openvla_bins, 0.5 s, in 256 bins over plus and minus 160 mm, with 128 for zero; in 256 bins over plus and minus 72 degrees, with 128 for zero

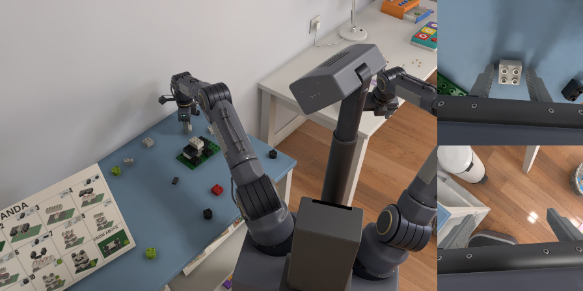R 521 -104 1517, 2 41 91, 100 -4 0, 110. L -129 -76 1812, 4 73 68, 5 -68 73, 48. Base. Camera 1193, -3 -73 -68

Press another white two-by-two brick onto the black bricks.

128 128 128 128 128 128 254 128 128 128 128 128 128 1 128 128 128
